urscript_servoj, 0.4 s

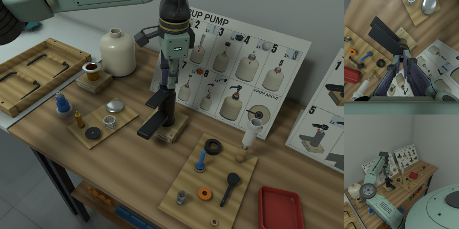R joints -27 114 88 75 -113 -98 -12, 786 -133 184, 0 0 -100, 62 79 0, 8. Torso joints 619. Camera 384 -428 589, 56 39 -73, 62 -78 5
servoj([-0.4738, 1.9902, 1.5292, 1.3103, -1.9703, -1.7136, -0.2108])
rq_move(239)
set_torso([0.619])

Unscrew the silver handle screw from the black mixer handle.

servoj([-0.4838, 1.9966, 1.5376, 1.3117, -1.9779, -1.7062, -1.1399])
rq_move(255)
